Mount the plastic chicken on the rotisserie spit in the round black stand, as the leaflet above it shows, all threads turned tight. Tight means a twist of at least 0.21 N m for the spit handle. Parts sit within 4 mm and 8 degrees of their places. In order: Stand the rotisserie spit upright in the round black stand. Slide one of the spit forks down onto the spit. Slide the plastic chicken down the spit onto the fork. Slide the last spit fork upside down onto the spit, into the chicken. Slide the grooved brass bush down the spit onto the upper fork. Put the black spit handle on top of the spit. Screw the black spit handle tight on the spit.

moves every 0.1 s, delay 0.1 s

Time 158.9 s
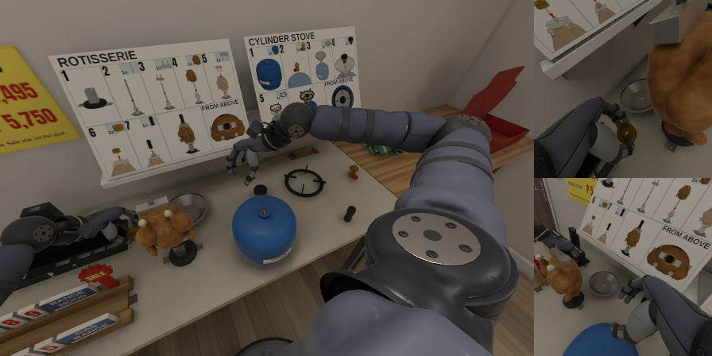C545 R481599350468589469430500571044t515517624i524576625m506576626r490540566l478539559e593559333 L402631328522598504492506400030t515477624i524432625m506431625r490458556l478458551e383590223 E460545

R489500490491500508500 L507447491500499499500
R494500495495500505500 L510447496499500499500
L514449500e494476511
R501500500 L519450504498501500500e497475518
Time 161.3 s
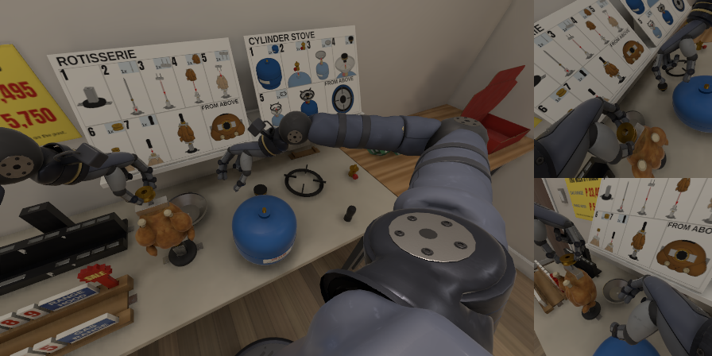C545 R477598346459582460430500571044t515517624i524576625m506576626r490540566l478539559e593559333 L431590328518598500491502400030t515477624i524432625m506431625r490457556l478458551e383572238 E460545

L500511500
L500510499
L500509499
hold
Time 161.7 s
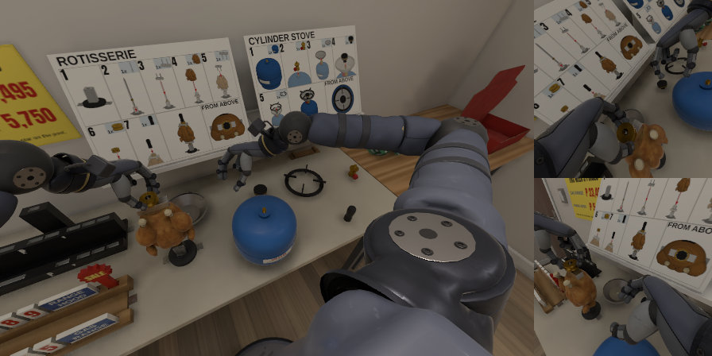C545 R477598346459582460430500571044t515517624i524576625m506576626r490540566l478539559e593559333 L431594328518598500491502400030t515477624i524432625m506431625r490457556l478458551e383574237 E460545

L499501500
hold
hold
L500501500t502488498i499507499m500506498
Lt501496499i500502499m500502499
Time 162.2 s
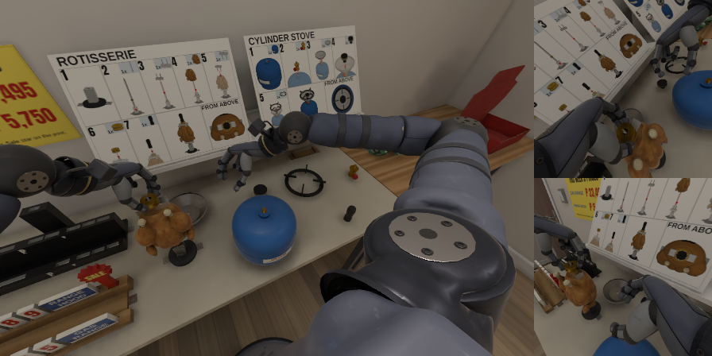C545 R477598346459582460430500571044t515517624i524576625m506576626r490540566l478539559e593559333 L431595328518598500491502400030t515477624i524432625m506431625r490457556l478458551e383574237 E460545

Lt500501500i500499500m500499500
Lt499502500i500498500m500498500
Lt499503500i500497500m500496500
Lt500504500i500496500m500496500
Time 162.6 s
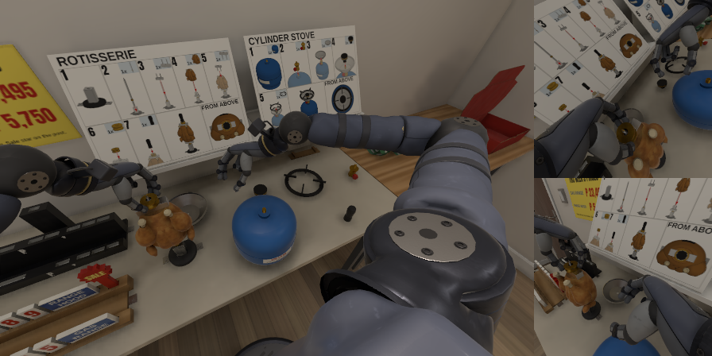C545 R477598346459582460430500571044t515517624i524576625m506576626r490540566l478539559e593559333 L431595328517598500491502400034t515479624i524430625m506429625r490457556l478458551e383574237 E460545

L500500500t500507500i500492500m500492500r500502504l500502504
Lt500505500r500501504l500501503
Lr500502507l501502506
Ll501500503
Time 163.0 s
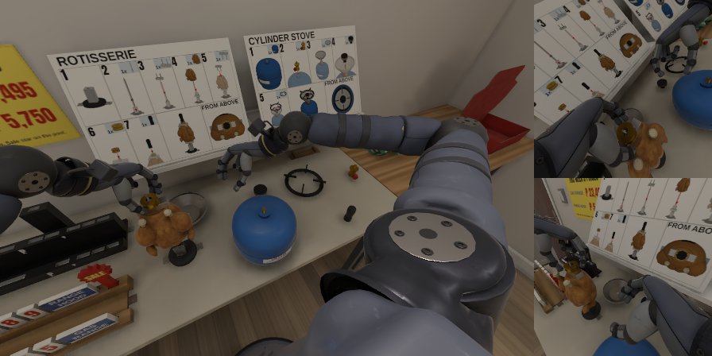C545 R477598346459582460430500571044t515517624i524576625m506576626r490540566l478539559e593559333 L431595328517598500491502400048t515485624i524422625m506421625r490458559l478459554e383575237 E460545

Lr500500504l500500503
Lr500500502l500500502
Lr500500502
hold
Lr500500502l501500501
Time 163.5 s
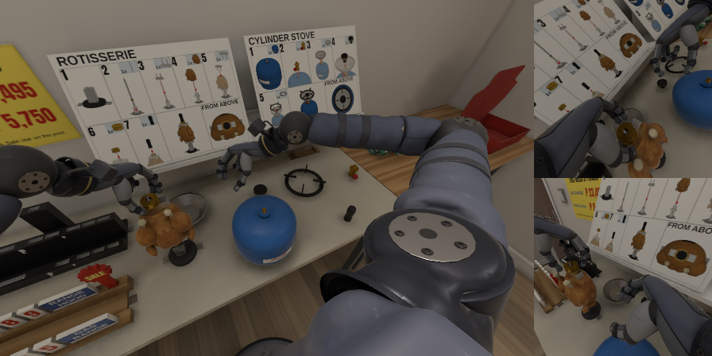C545 R477598346459582460430500571044t515517624i524576625m506576626r490540566l478539559e593559333 L431595328518598500491502400049t515486624i524422625m506421625r490459566l479460559e383575237 E460545

hold
Ll500501501
Re499506499 Ll500501501
hold
R500501499e499511499
Re498515499
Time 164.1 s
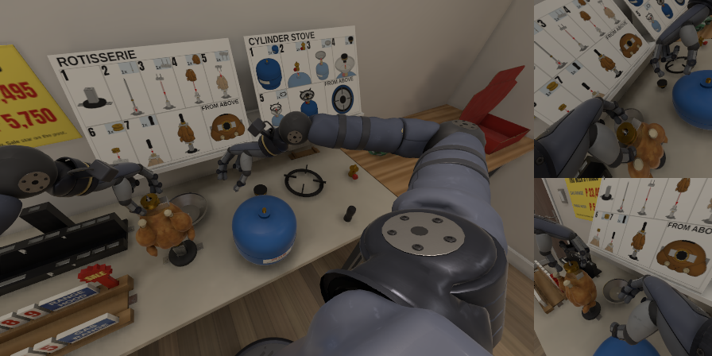C545 R477598346459582460430500571044t515517624i524576625m506576626r490540566l478539559e593562333 L431595328518598500491502400049t515486624i524422625m506421625r490459566l479461560e383575236 E460545

Re498513499
Re500513498
Re498516498
Re497519498
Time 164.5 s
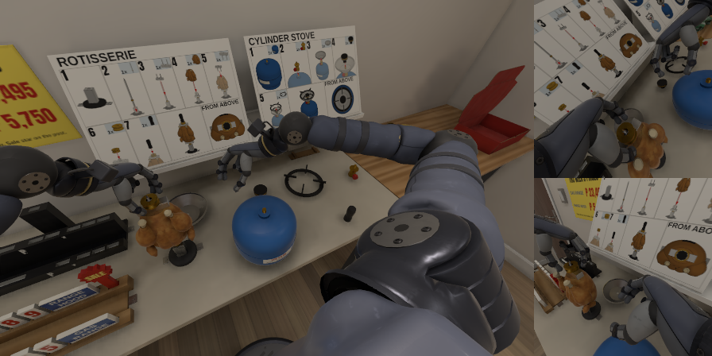C545 R476599346459582460430500571044t515517624i524576625m506576626r490540566l478539559e592569332 L431596328518598500491502400049t515486624i524422625m506421625r490459566l479461560e383575236 E460545

Re497522497
Re495526496
Re492530495
Re489534494
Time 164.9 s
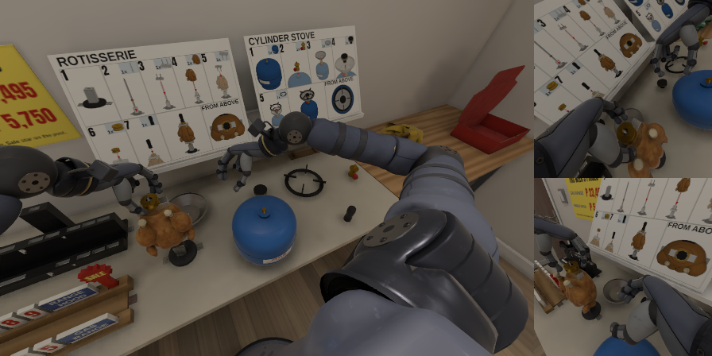C545 R476599346459582460430500571044t515517624i524576625m506576626r490540566l478539559e590580330 L431595328518598500491502400049t515486624i524422625m506421625r490459566l479461560e383575236 E460545

Re485538493
Re481540492
Re478540490
Re474539489
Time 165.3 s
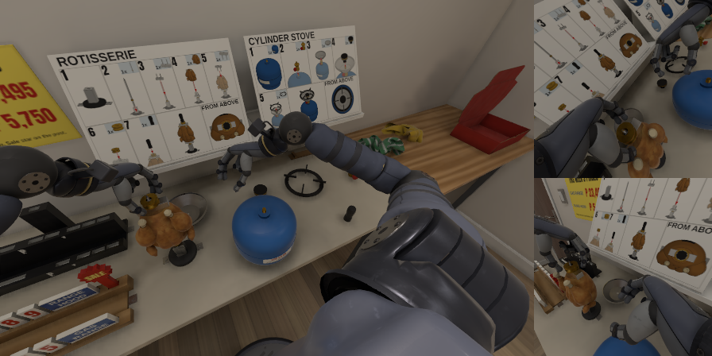C545 R476598346459582460430500571044t515517624i524576625m506576626r490540566l478539559e583596327 L431595328518598500491502400049t515486624i524422625m506421625r490459566l479461560e383574236 E460545

Re470538488
Re467536488
Re465532487
Re473522491
